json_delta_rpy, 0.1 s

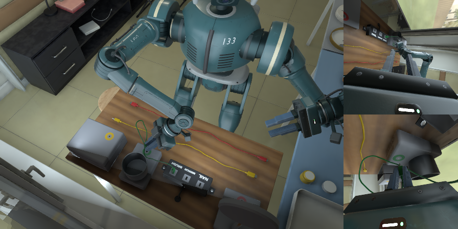R 452 -116 87, 38 -56 -73, 82 57 -1, 12. L 359 265 312, 45 -79 -41, -10 -50 86, 32. Base. Camera 797 154 936, -50 -24 -83, -38 92 -3

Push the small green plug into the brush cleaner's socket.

{"right": {"position": {"x": -1.0, "y": 0.3, "z": -4.7}, "rotation": {"roll": -0.4, "pitch": -0.4, "yaw": 0.0}, "grip": 0.00}}
